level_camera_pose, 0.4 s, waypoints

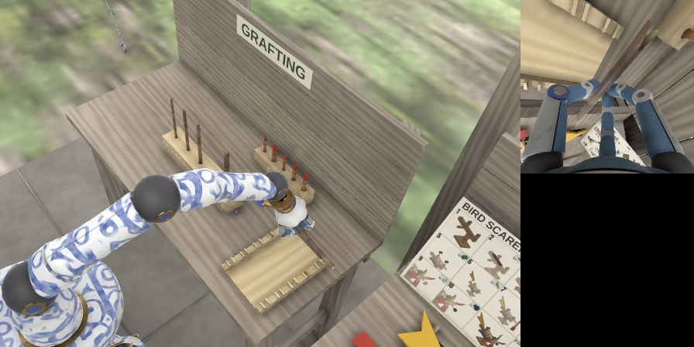R 169 1195 772, 38 91 14, 74 -39 55, 8, tips 0 -21 146, 6 4 145, -6 4 145. Base. Camera 2067, 3 78 63, 100 -4 0
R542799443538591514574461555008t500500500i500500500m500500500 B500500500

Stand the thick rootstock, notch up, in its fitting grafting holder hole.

R526785449542584535583449522000t500508496i492494495m508495495
